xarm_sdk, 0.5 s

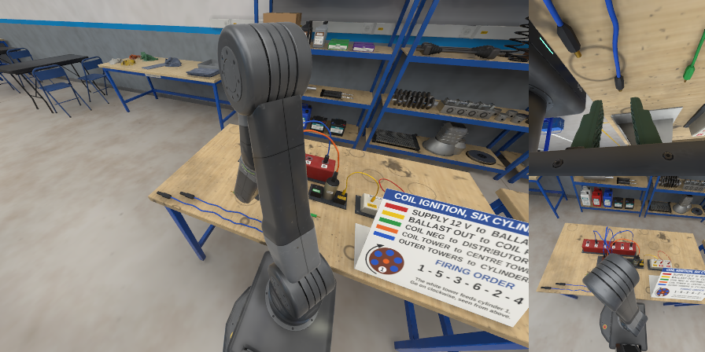R 271 54 82, -6 -64 -77, 100 -10 0, 30. Base. Head 22 44. Camera -93 31 658, 67 26 -70, 37 -93 0
arm.set_servo_cartesian([270.6, 54.2, 81.5, 179.8, 39.6, 84.1])
arm.set_gripper_position(231)
base.move(0.0, 0.0, 0.0)
head.move(21.6, 44.2)

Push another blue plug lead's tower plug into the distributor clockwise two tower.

arm.set_servo_cartesian([271.5, 35.5, 60.2, 179.9, 40.2, 84.6])
base.move(0.0, 0.1, 0.0)
